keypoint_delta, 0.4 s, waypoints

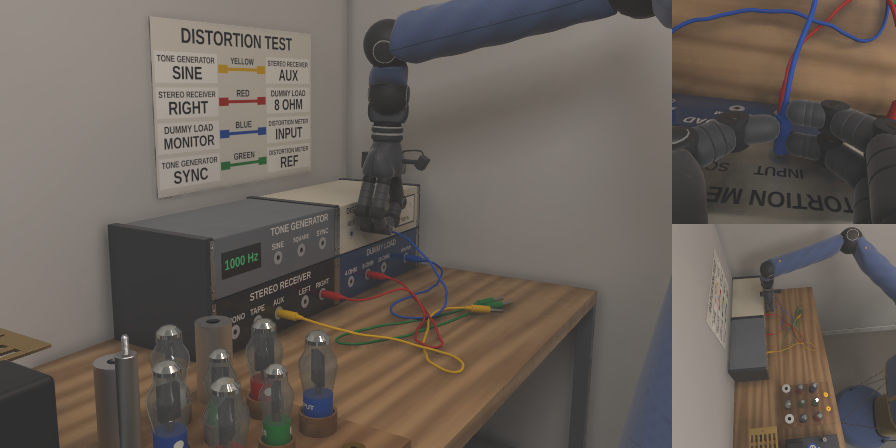R 92 277 1340, -3 100 2, -50 0 -87, 4, tips 0 -15 158, 15 11 160, -15 12 160. Base. Camera 403, 0 19 98, 100 0 0

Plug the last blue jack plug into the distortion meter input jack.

R489501508497499496501499504t500505498i500496498m500496499 B500500500
